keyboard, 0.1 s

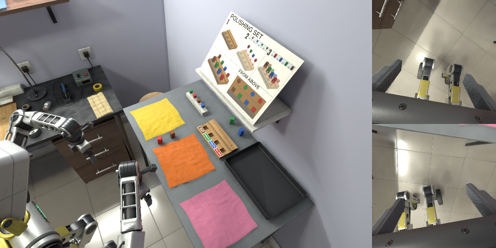R -197 913 367, 0 100 0, 76 0 -65, 110. L -479 941 577, 0 100 0, 76 0 -65, 110. Base. Camera 1881, 0 78 63, 100 1 0

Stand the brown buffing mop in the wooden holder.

B 1 0 -0.3
